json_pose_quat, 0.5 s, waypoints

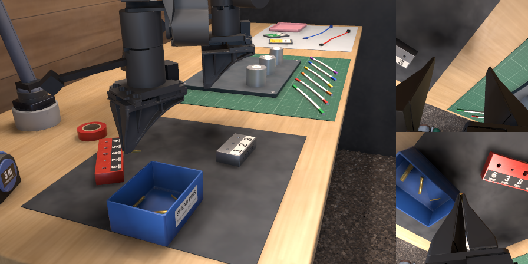R 389 -136 936, -1 2 -100, -92 38 2, 4. L 364 158 960, 3 0 -100, -51 86 -1, 75. Camera 751 -533 1190, -47 78 -41, 87 50 -3
{"right": {"position": [0.389, -0.136, 0.936], "rotation": [0.000, -0.556, 0.831, 0.011], "gripper": 0.004}, "left": {"position": [0.364, 0.158, 0.960], "rotation": [0.013, -0.264, 0.965, -0.003], "gripper": 0.075}}

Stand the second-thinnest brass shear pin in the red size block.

{"right": {"position": [0.258, -0.114, 0.907], "rotation": [-0.170, -0.362, 0.914, -0.063]}}
